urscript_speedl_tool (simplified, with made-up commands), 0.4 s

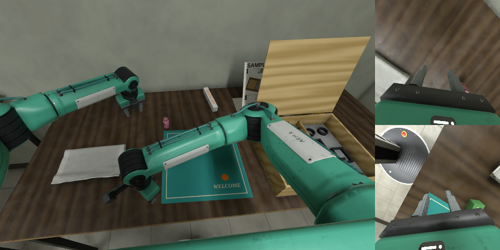R -139 609 208, 0 100 0, -76 0 65, 44. L -255 569 584, -12 98 17, 82 0 57, 55. Base. Head -6 49. Camera 687, 0 75 66, 100 0 0

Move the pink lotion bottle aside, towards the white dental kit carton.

right: speedl(in_tool([-0.001, -0.001, 0.000, 0.00, 0.00, 0.00]), a=5)
right: rq_move(153)
left: speedl(in_tool([-0.001, 0.002, -0.001, 0.00, 0.00, 0.00]), a=5)
left: rq_move(128)
set_base([-0.012, -0.250, 0.003])
set_head([0.00, 0.00])
